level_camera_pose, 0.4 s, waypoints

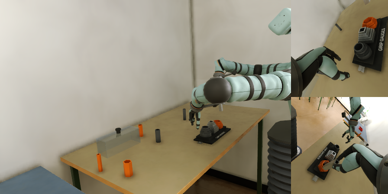R 404 312 1303, 12 99 0, -72 9 -69, 4, tips 13 27 105, 13 51 105, 6 37 53. L 222 404 1127, 0 100 1, 26 1 -97, 29, tips 13 -10 105, 13 -68 105, 5 -36 62. Base. Camera 507, -2 20 98, 100 8 0
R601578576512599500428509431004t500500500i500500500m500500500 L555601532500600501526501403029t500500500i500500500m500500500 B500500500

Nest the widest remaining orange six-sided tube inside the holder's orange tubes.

R581579559518598500433513427000t501508498i501492498 L531601513500600501544501410030
